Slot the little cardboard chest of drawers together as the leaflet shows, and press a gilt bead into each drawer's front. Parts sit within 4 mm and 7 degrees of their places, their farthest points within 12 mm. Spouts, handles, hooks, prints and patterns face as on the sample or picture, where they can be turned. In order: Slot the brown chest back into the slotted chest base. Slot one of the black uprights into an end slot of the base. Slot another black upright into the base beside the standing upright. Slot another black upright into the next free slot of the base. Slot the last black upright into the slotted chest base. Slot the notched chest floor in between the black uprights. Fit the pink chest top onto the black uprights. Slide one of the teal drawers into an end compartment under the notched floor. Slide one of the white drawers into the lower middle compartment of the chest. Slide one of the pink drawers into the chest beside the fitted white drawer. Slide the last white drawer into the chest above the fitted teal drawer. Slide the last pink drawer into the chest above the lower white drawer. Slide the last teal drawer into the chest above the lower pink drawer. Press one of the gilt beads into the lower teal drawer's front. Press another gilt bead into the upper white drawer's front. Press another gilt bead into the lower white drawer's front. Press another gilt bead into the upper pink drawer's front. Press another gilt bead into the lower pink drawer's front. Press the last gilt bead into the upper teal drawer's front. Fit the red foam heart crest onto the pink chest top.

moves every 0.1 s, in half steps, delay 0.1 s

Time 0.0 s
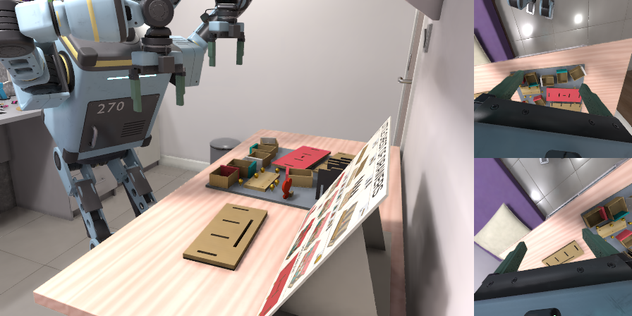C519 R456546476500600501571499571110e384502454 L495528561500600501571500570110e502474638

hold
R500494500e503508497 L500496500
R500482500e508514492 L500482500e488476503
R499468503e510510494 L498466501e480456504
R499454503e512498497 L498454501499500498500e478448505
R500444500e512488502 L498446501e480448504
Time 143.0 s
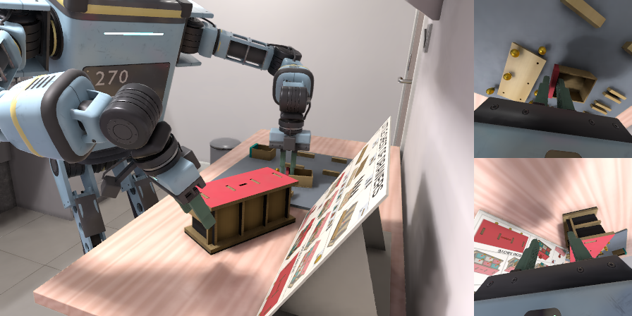C519 R488576397540587530439500579057e392531400 L541598501499600500598501482015e544525576

L500500500500500500497
hold
L500500500500500500497
hold
hold
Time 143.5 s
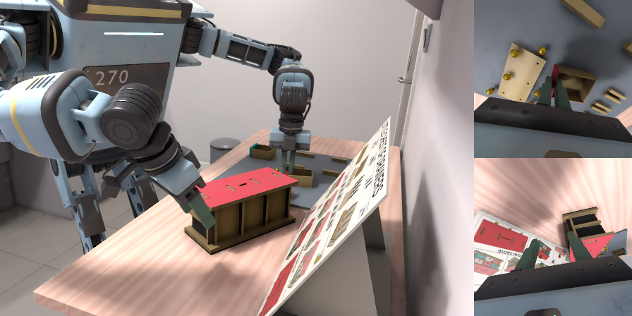C519 R488576397540587530439500579057e392531400 L541598501499600500598501482007e544525576

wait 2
L500480500
L499456498
L497428497
L491408493500504500500e508460499
L473404485500512500500
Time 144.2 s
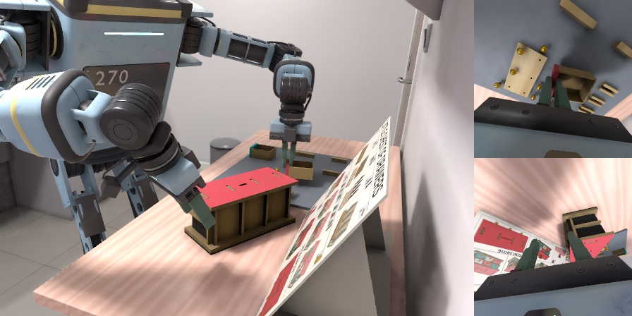C519 R488576397540587530439500579057e392531400 L540589501500600500598500482007e545522577

L452414476500518500500
L428440464502526499500
L413464455502532499500
L406482451500536500500
L404492452501536502500e494500420
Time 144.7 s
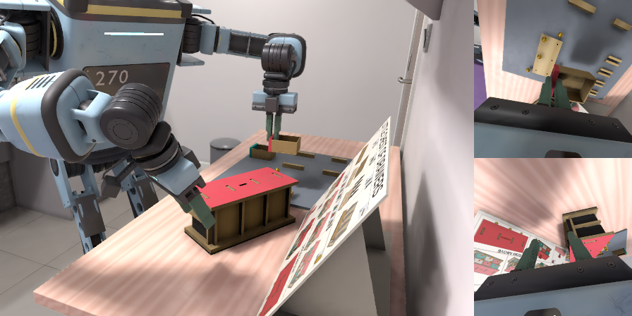C519 R488576397540587530439500579057e392531400 L526570493500600500593500463007e546515568

L403498450501536502500e490500416
L403500450498536501500e485504412
L403502450498538501500e477508408
L406504451500536500500e470508408
L411520453500534500500e466514413
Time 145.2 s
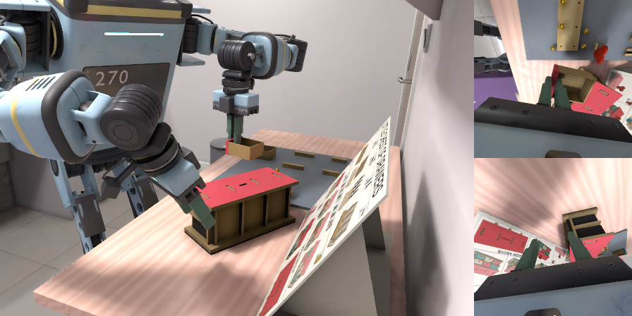C519 R488576397540587531439500579057e392531400 L500569480500600500575500434007e543516544

L419544459500530500500
L455566466498520501500
L493576472498508501500
L518556474
L522526474
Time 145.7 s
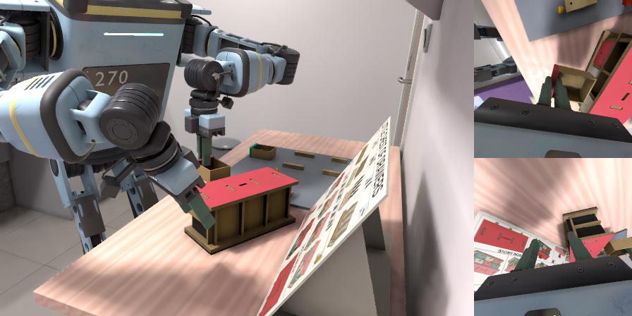C519 R488576396540587530439500579057e392531400 L484581470500600500559500419007e535524528

L514506482
hold
hold
hold
L507500491
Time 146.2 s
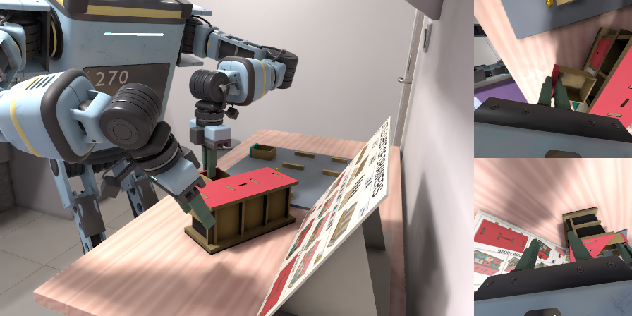C519 R488576396540587530439500579057e392531400 L487585466500600500559500419007e534525528

L514500482
L517500478
L517500478
L521500470
L525500464
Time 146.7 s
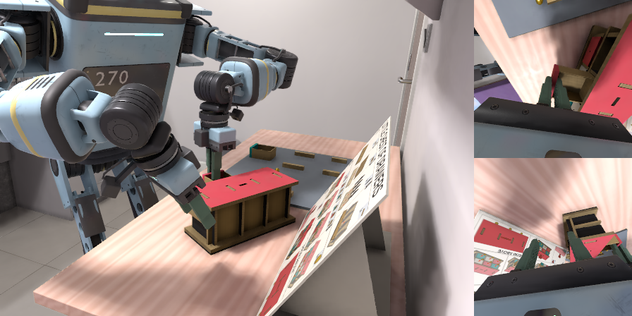C519 R488576397540587530439500579057e392531400 L490585462500600500559500419007e533525526

L525500466
L522500474e493490488
L511500485
hold
L500502500
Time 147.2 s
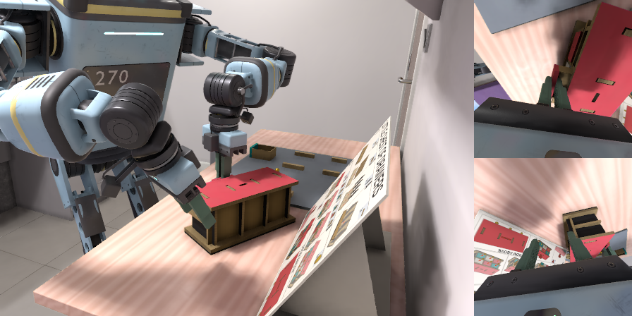C519 R488576396540587530439500579057e392530400 L496585454500600500559500419007e531523523

hold
L500500500500500500509
hold
L499498503
L497484503
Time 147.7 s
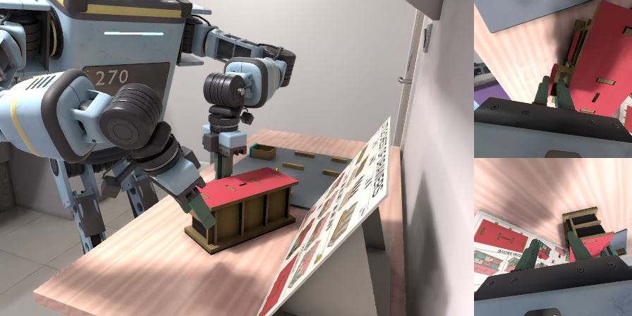C519 R488576397540587531439500579057e392530400 L496585454499600500559500419016e531523523

L496470506497500499500
L489476515488500492500
L480494525481500484500
L479510528475500480500
L483518522473500481500
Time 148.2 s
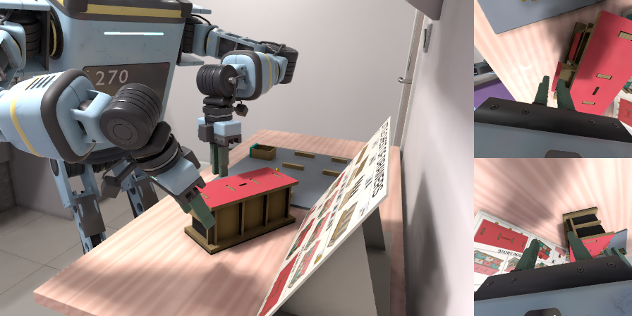C519 R488576396540587531439500579057e392530400 L493581457506599492559490420016e534522526

L492526512473500481500
L499528498476500482500
L510524483479500485500
L521518472485500489500e499504496
L524510469
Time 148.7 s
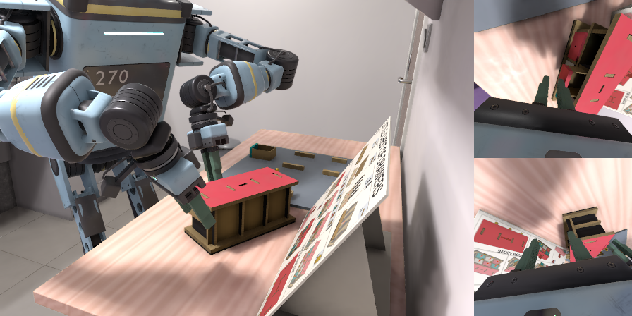C519 R488576397540587530439500579057e392530400 L492587459522592469555462426016e535526530

L522502470
L516498476
L513500484
L507500491
hold
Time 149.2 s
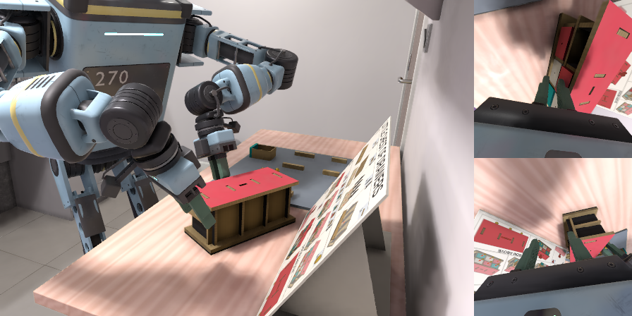C519 R488576396540587530439500579057e392531400 L497588452524591466554458427016e534525528

hold
hold
L491490514
L485480532
L502476553503496501500
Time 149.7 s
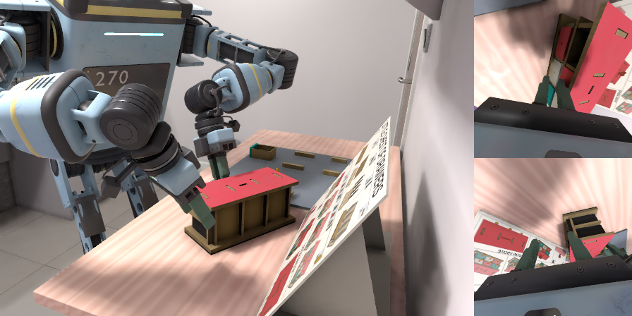C519 R488576396540587531439500579057e392531400 L496587454524591466554458427016e534525528

L527480573506490504508
L547492587509488507500
L556502594510486509500e537482593
L559508595510486509500
L559508595510486509500
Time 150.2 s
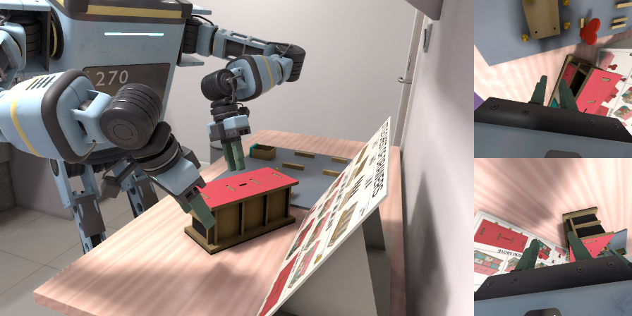C519 R488576397540587531439500579057e392531400 L506584475522594474563466430024e542522545

L552508600510486509500
L547508602510486509500
L539508605510486509500
L531508606510484509500
L524508609508484510500e485478609
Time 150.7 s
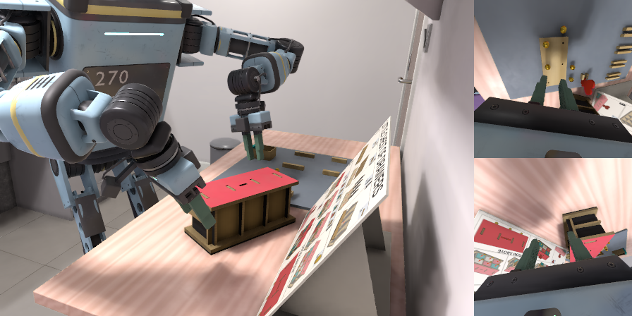C519 R488576397540587531439500579057e392531400 L519586502517597485574477437024e546519575

L518508611509486512500
L512506611509486512500
L503506611508486510500
L498508610508486510500
L495508612507486512500
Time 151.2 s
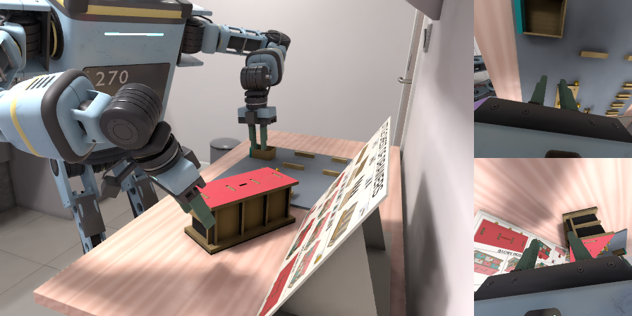C519 R488576397540587531439500579057e392531400 L522588532509599494584489446024e538513605

L493506608506486510500
L492506600506488510500
L492504578506490509500
L496504551504494505500
L499502524
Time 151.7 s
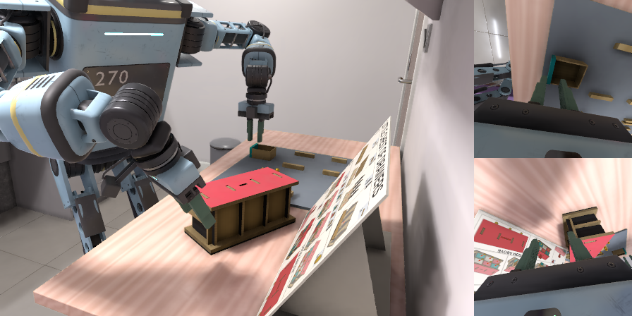C519 R488576397540587530439500579057e392531400 L520589557500600499590500455024e521506628

hold
L500500500500498500500
L500500500
L500502500
L500516500
